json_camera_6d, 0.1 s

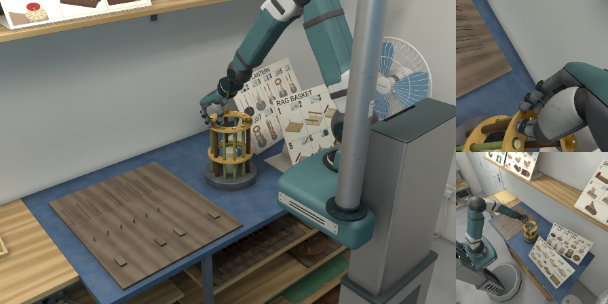R -46 -94 1559, 10 80 59, -82 -26 50, 14, tips 15 34 124, 24 59 126, 6 67 125. Base. Camera 1764, -2 -88 -48
{"arm": {"position": [-0.046, -0.094, 1.559], "rotation": [-0.559, 0.538, -0.631, -0.822, -0.264, 0.504], "gripper": 0.014, "thumb": [0.015, 0.034, 0.124], "index": [0.024, 0.059, 0.126], "middle": [0.006, 0.067, 0.125]}, "base": [0.000, 0.000, 0.000]}

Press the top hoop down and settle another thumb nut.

{"arm": {"position": [-0.044, -0.095, 1.562], "rotation": [-0.561, 0.539, -0.628, -0.821, -0.265, 0.506], "gripper": 0.000, "thumb": [0.020, 0.069, 0.106], "index": [0.020, 0.037, 0.117], "middle": [0.005, 0.050, 0.118]}, "base": [0.000, 0.000, 0.000]}
